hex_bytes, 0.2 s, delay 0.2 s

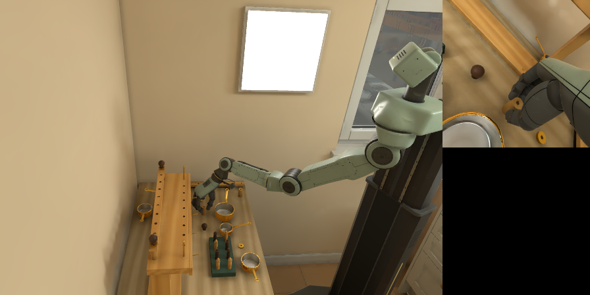R -30 1106 1263, 0 100 0, -94 0 -35, 20, tips 20 36 149, 31 74 150, 8 76 150, -14 48 80. Base. Camera 1147, 3 51 86, 100 -5 0

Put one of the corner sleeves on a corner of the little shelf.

800800800800800800FD980A8777DF7F67C67F08007D97F180080D7E3800800800
